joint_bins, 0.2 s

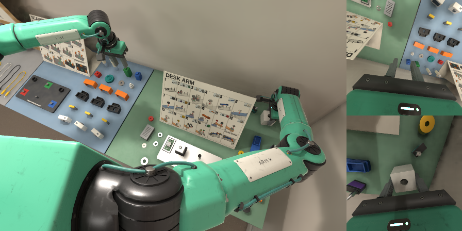R joints 37 55 -60 47 -100 59 -101, 533 -660 42, 0 0 -100, 100 -4 0, 56. L joints 84 21 -97 86 -95 81 -125, 622 47 321, 0 0 -100, 19 98 0, 37. Torso joints 872. Base. Camera 89 -326 968, 41 15 -90, 11 -99 -11

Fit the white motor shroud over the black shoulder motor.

125 139 129 144 130 129 124 107 128 128 128 129 128 128 128 85 128 128 128 128
